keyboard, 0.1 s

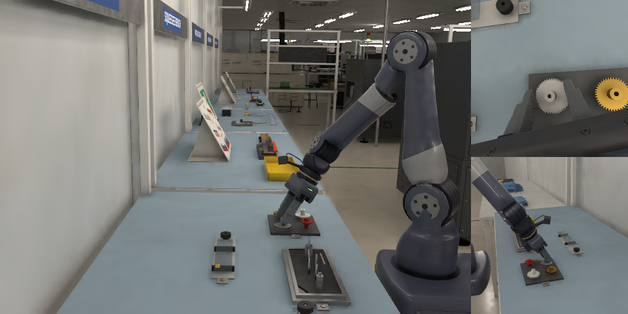R 140 440 1271, -50 86 -11, -21 1 98, 40. Camera 481, 0 21 98, 100 -2 0

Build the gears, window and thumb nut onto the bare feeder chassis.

> a1 x40
